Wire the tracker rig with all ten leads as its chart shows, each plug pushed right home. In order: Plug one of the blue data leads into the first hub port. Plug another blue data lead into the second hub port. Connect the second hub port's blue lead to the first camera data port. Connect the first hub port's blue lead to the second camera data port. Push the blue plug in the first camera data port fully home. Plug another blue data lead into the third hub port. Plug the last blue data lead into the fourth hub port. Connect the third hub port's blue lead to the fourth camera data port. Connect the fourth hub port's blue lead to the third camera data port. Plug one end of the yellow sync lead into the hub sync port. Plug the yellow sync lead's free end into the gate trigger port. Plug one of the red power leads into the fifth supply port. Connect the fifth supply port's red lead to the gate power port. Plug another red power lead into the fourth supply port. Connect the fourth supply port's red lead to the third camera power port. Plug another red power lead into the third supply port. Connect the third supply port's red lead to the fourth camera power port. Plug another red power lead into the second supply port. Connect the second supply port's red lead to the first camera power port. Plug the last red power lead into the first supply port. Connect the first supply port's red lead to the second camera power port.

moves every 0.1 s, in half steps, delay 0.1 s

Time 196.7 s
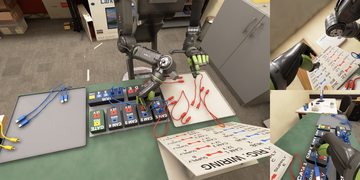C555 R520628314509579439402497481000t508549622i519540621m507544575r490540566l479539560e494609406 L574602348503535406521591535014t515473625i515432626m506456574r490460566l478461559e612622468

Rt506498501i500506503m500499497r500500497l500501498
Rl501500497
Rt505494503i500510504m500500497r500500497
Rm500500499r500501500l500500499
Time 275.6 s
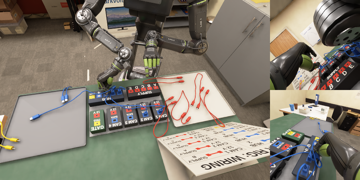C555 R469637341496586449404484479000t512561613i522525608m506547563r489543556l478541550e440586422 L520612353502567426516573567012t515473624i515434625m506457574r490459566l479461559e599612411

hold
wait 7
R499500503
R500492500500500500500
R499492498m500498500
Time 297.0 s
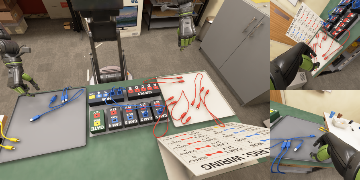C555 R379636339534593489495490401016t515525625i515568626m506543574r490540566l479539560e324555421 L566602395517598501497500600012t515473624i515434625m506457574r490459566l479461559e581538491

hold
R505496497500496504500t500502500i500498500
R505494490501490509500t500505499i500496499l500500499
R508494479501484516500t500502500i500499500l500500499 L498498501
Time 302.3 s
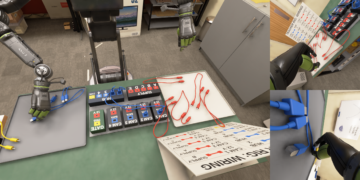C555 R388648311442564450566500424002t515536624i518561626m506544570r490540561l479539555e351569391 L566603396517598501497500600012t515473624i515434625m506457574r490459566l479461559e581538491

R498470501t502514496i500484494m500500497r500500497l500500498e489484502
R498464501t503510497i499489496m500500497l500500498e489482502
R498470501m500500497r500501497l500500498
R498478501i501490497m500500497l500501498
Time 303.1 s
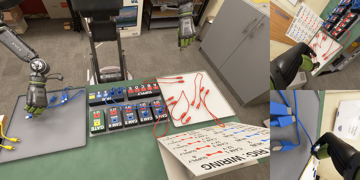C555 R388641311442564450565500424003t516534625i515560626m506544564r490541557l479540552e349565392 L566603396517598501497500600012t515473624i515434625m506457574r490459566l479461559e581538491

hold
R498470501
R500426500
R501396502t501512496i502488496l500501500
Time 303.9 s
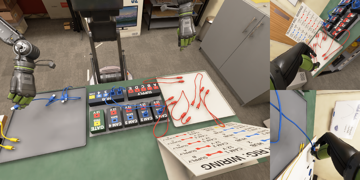C555 R388617312442564450565500424003t515535625i515560626m506545563r490542556l478542551e343554395 L566602396517598501497500600012t515473624i515434625m506457574r490459566l479461559e581538491

Rt501511497i502488496r500501499
R499498503t501510497i502489496
B500502498
Rt501511497i502489497 B500508490
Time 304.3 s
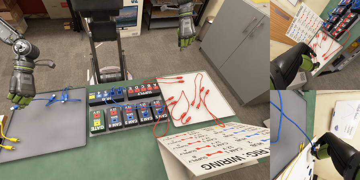C555 R388617312442564450565500424003t515534625i516560626m506545562r490543556l478542551e343554395 L566602395517598501497500600012t515473624i515434625m506457574r490459566l479461559e581538490

B500519478
B500530465
B500540454
B500548445
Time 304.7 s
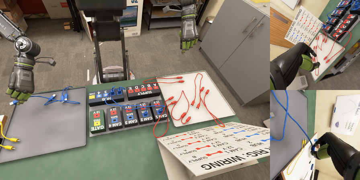C555 R383617321437564456557500418003t515535625i516561626m506545562r490543556l478542551e347554407 L569602386518598499507500600012t515473624i515434625m506457574r490459566l479461559e594538480

B501554439
B502557434
B502558432
R497500499 B502558432
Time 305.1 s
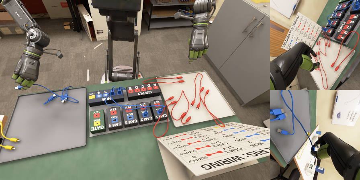C555 R380617337430564467543500410003t515535625i516561626m506545562r490543556l478542551e357554426 L574602370517598496524500597012t515473624i515434625m506457574r490459566l479461559e611538461

B502555436
B501550442
B500543450
B500534461
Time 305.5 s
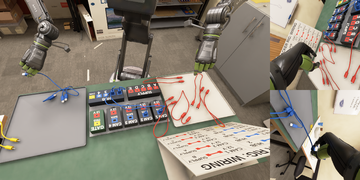C555 R379617357425564482523500403003t515535625i516561626m506545562r490543556l478542551e377554452 L576603350515599493544500590012t515473624i515434625m506457574r490459566l479461559e632539427

B500523473
B500512486
hold
hold
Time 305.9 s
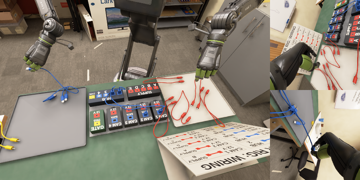C555 R379617362424564486518500402003t515535625i516561626m506545562r490543556l478542551e382554457 L575603344515599492548500588012t515473624i515434625m506457574r490459566l479461559e636539419

hold
hold
hold
hold
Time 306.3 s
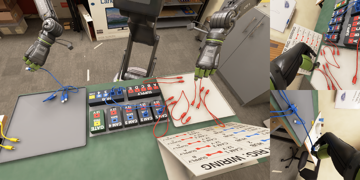C555 R378617362424564486518500402003t515535625i516561626m506545562r490543556l478542551e382554457 L575602345515598492548500588012t515473624i515434625m506457574r490459566l479461559e636538419

hold
hold
hold
hold
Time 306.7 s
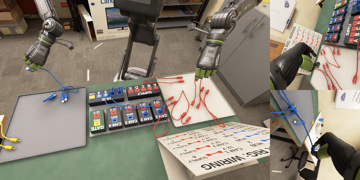C555 R379617362424564486518500402003t515535625i516561626m506545562r490543556l478542551e382554457 L575602345515598492548500588012t515473624i515434625m506457574r490459566l479461559e636538419

hold
hold
R509498499500504496500 L488498491496502500500
R518500496501510490500 L472500477490506499500
R531500490501516483500 L452504461485512498500
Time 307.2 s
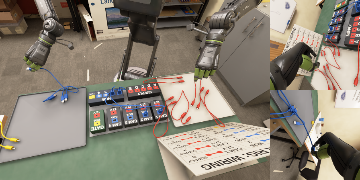C555 R381617362426567489515500401003t515535625i516561626m506545562r490543556l478542551e382554455 L572603342515598488550503587012t515473624i515434625m506457574r490459566l479461559e636543417

R542500488502520477500 L433506449479516497500
R550502486500522474500 L419506453475520497500
R550502486500524474500 L413504462473522498500
R549502488498526473500 L410504473472522501500
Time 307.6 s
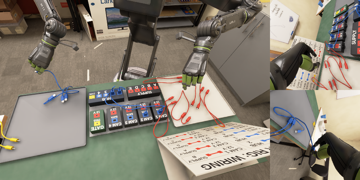C555 R391619359439579501498499400003t515535625i516561626m506545562r490543556l478542551e386555447 L556604331514594469562516577012t515473624i515434625m506457574r490459566l479461559e628564406

R549500488496526474500e517504466 L407506480472522501500
R549502488496524474500e518504465 L406508481472524501500
R548500487493524474500e517508471 L407508480472526501500
R548504489493526474500e518514472 L411506485473526502500
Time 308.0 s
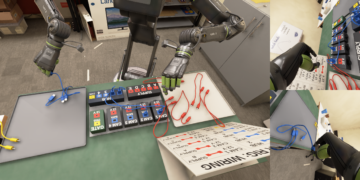C555 R402620357455589507481498402003t515535625i516561626m506545562r490543556l478542551e388556442 L537606325508587451573528562012t515473624i515434625m506457574r490459566l479461559e620575401

R546502488491526475500e516510476 L411506494473526502500
R548502489490524476500e515514479 L412506498476526503500
R549502488490524476500e516518481 L414508502477528505500
R550504490488524477500e516520483 L416508500477528505500
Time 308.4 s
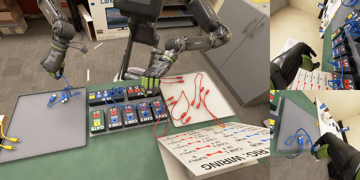C555 R413621354474596508462498407003t515535625i516561626m506545562r490543556l478542551e392558437 L517607322495576436582539541012t515473624i515434625m506457574r490459566l479461559e610586396

R548502489486524478500t502510497e516518483 L416508500477528505500
R550504490486524478500e517520482 L415506503477530505500
R555504490485526479500e518522484 L415506510477530505500
R557506490483526480500e522524482 L416506517480528505500
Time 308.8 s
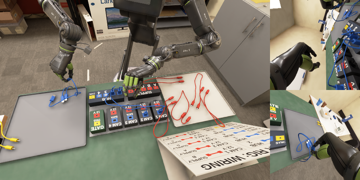C555 R425622351493600501445497416003t516534625i516561626m506545562r490543556l478542551e395563434 L498608322478564426587547514012t515473624i515434625m506457574r490459566l479461559e600592393

R559506489483524480500 L420506523483528506500
R561506488481524481500 L438504522486522504500
R561506488480524482500 L458502516490514504500
R559506489481524484500 L480500510495508503500
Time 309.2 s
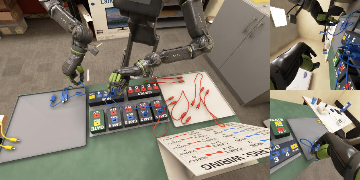C555 R440624347508599485428496430003t516534625i516561626m506545562r490543556l478542551e402570429 L481610326462553424586550492012t515473624i515434625m506457574r490459566l479461559e590596391

R560506491481526484500 L496498505
R562506490479526485500e539528476
R562508490477526486500
R561508488477526489500
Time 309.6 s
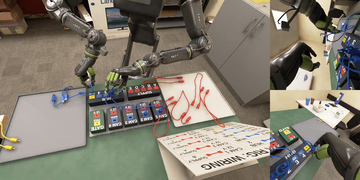C555 R452626344515594470417495444003t516534625i516561626m506545562r490543556l478542551e408576426 L480610327460552425586551490012t515473624i515434625m506457574r490459566l479461559e589596391

R560508491477524489500
R552506493477524489500
R540504496475526490500
R529504498474526492500
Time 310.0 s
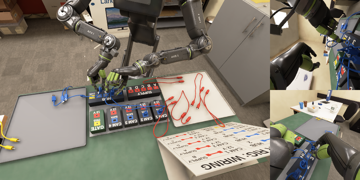C555 R464627341516586451408495462003t516534625i516561626m506545562r490543556l478542551e418584422 L480610327460552425586551490012t515473624i515434625m506457574r490459566l479461559e589596391

R520504502477524493500e534520493
R513502502482518494500
R507500500487510498500
R504498502493506500500
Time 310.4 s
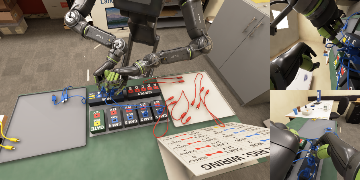C555 R468628340510576436402495479003t516534625i516561626m506545562r490543556l478542551e426589421 L480610326460552425586551490012t515473624i515434625m506457574r490459566l479461559e589596391

hold
hold
hold
hold
L507498493504496502500
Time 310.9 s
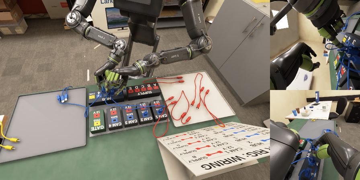C555 R469628341510575435402495480003t516534625i516561626m506545562r490543556l478542551e427589421 L480610326460552425586551490012t515473624i515434625m506457574r490459566l479461559e589596391

L516500483510492505500
L527502476518488510500
L535502473523484514500
L538502486524482516500
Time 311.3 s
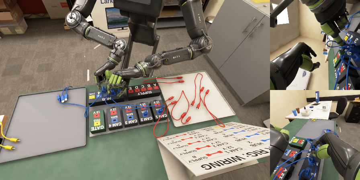C555 R468628341510575435402495480003t516534625i516561626m506545562r490543556l478542551e427589421 L484610323462556427584555499012t515473624i515434625m506457574r490459566l479461559e590597391

L536500501525480517500
L534500514523480519500
L532502518522480520500
L529502524523480521500
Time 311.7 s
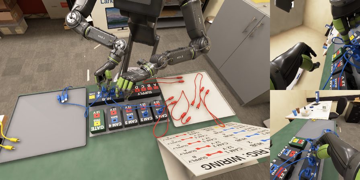C555 R469628341510575435402495480003t516534625i516561626m506545562r490543556l478542551e427589421 L492611322464565433574564521012t515473624i515434625m506457574r490459566l479461559e593602398

L527502533523480521500
L526504543520480521500
L524504554518478522500
L521502560518476522500
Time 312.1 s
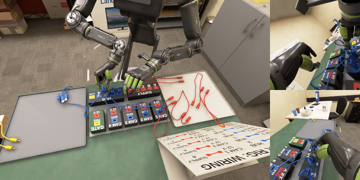C555 R469628341510575435402495480003t516534625i516561626m506545562r490543556l478542551e427589421 L499613330462570439556570545012t515473624i515434625m506457574r490459566l479461559e591614416

L520502563516478523500e472540595
L518504567515478524500e470534603
Rt500510497i501488496 L516504572515478524500e461530616
L514504583514480522500e455520629
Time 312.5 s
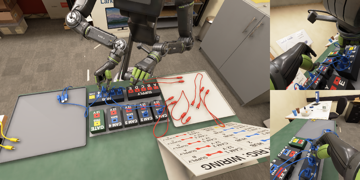C555 R468628341510575435402495480003t516534625i516561626m506545562r490543556l478542551e427589421 L504614344459570442534571562012t515473624i515434625m506457574r490459566l479461559e584622440

L511504590511480521500e467504626
L506502574508484516500e483494595
L503500550504490510500e492492559
L500498523501496506500
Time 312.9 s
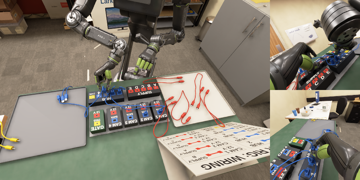C555 R468628341510575435402495480003t516534625i515560626m506545562r490543556l478542551e427589421 L507614361457569441515569571012t515473624i515434625m506457574r490459566l479461559e580621461

L498498508501500502500
hold
hold
R499502503502500499500t500512497i502488496
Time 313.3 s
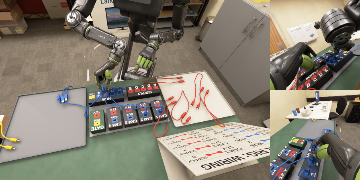C555 R468628341510575435402495480003t516534625i515560626m506545562r490543556l478542551e427589421 L507615362456569442513569571012t515473624i515434625m506457574r490459566l479461559e580621462

R499506503t500512496i502487496
R500512500503500501500t500513496
R500514500504500500500t501513496
R501514502
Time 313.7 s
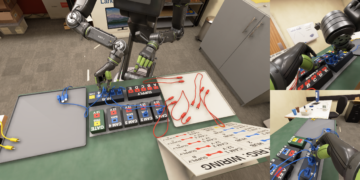C555 R468630340510576436402496480003t515534625i515560626m506545562r490543556l478542551e428590421 L506615362456569442513569571012t515473624i515434625m506457574r490459566l479461559e580621462

R499512503501502502500
R499510503
R499512503t501515495i503485494
R499514503503500501500t501517494i503483493
